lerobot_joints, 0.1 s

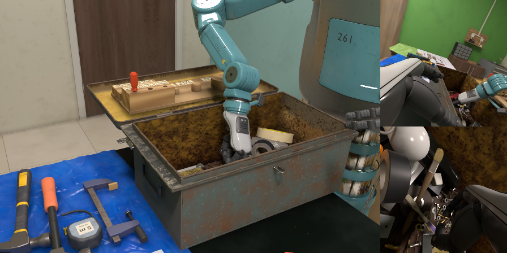R joints 80 30 -104 97 47 -48 13, 501 -96 804, 20 -32 -93, 42 88 -21, 8, tips 17 31 106, 18 64 107, 6 43 75. L joints -9 27 13 134 81 -58 28, 377 159 1005, 1 -92 -39, -99 4 -12, 96, tips 15 12 123, 21 -106 124, 4 -106 125. Torso joints 308. Base. Camera 1090 452 1321, -58 -68 -45, -77 64 2
{"right_j1.pos": 79.8, "right_j2.pos": 30.0, "right_j3.pos": -104.5, "right_j4.pos": 96.5, "right_j5.pos": 46.7, "right_j6.pos": -48.1, "right_j7.pos": 12.6, "right_grip.pos": 8, "right_thumb_x.pos": 17.4, "right_thumb_y.pos": 30.6, "right_thumb_z.pos": 106.3, "right_index_x.pos": 17.7, "right_index_y.pos": 63.5, "right_index_z.pos": 107.4, "right_middle_x.pos": 6.5, "right_middle_y.pos": 43.1, "right_middle_z.pos": 74.6, "left_j1.pos": -8.7, "left_j2.pos": 27.0, "left_j3.pos": 13.0, "left_j4.pos": 134.3, "left_j5.pos": 81.3, "left_j6.pos": -57.5, "left_j7.pos": 27.9, "left_grip.pos": 100, "left_thumb_x.pos": 15.1, "left_thumb_y.pos": 11.9, "left_thumb_z.pos": 123.1, "left_index_x.pos": 21.2, "left_index_y.pos": -105.6, "left_index_z.pos": 124.3, "left_middle_x.pos": 4.1, "left_middle_y.pos": -106.2, "left_middle_z.pos": 125.3, "t1.pos": 308.0, "forward.pos": 0.0, "left.pos": 0.0, "turn_left.pos": 0.0}

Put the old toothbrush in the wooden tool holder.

{"right_j1.pos": 78.8, "right_j2.pos": 30.0, "right_j3.pos": -105.2, "right_j4.pos": 95.1, "right_j5.pos": 46.3, "right_j6.pos": -46.2, "right_j7.pos": 10.6, "right_grip.pos": 8, "right_thumb_x.pos": 17.4, "right_thumb_y.pos": 29.8, "right_thumb_z.pos": 106.2, "right_index_x.pos": 17.6, "right_index_y.pos": 63.0, "right_index_z.pos": 107.6, "right_middle_x.pos": 6.5, "right_middle_y.pos": 43.1, "right_middle_z.pos": 74.7, "left_j1.pos": -8.7, "left_j2.pos": 27.0, "left_j3.pos": 12.9, "left_j4.pos": 134.3, "left_j5.pos": 81.3, "left_j6.pos": -57.5, "left_j7.pos": 27.9, "left_grip.pos": 100, "left_thumb_x.pos": 15.1, "left_thumb_y.pos": 11.9, "left_thumb_z.pos": 123.1, "left_index_x.pos": 21.2, "left_index_y.pos": -105.6, "left_index_z.pos": 124.3, "left_middle_x.pos": 4.1, "left_middle_y.pos": -106.1, "left_middle_z.pos": 125.3, "t1.pos": 308.0, "forward.pos": 0.1, "left.pos": -0.1, "turn_left.pos": 0.0}
